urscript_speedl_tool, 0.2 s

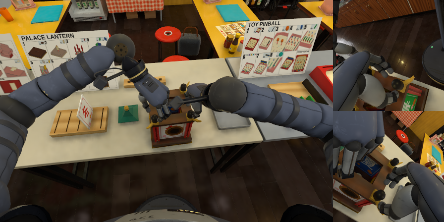R 88 449 311, 0 100 0, -20 0 98, 37, tips 15 20 124, 24 73 125, 6 73 125, -10 40 66, -22 39 60. L -41 450 293, 0 100 0, -82 0 57, 37, tips 15 -21 124, 24 -73 125, 6 -73 125, -10 -41 66, -21 -39 60. Base. Head 0 56. Camera 694, 0 83 56, 100 0 0

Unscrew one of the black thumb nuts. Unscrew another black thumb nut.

speedl(in_tool([-0.001, 0.001, 0.071, 0.00, 0.01, 0.97]), a=5) # right
rq_move(156) # right
set_thumb([0.000, 0.000, 0.000]) # right
set_index([0.000, 0.000, 0.000]) # right
set_middle([0.000, 0.000, 0.000]) # right
set_ring([0.000, 0.000, 0.000]) # right
set_little([0.000, 0.000, 0.000]) # right
speedl(in_tool([0.000, 0.000, 0.066, 0.01, 0.00, 0.93]), a=5) # left
rq_move(156) # left
set_thumb([0.000, 0.000, 0.000]) # left
set_index([0.000, 0.000, 0.000]) # left
set_middle([0.000, 0.000, 0.000]) # left
set_ring([0.000, 0.000, 0.000]) # left
set_little([0.000, 0.000, 0.000]) # left
set_base([0.000, 0.000, 0.00])
set_head([0.00, 0.00])
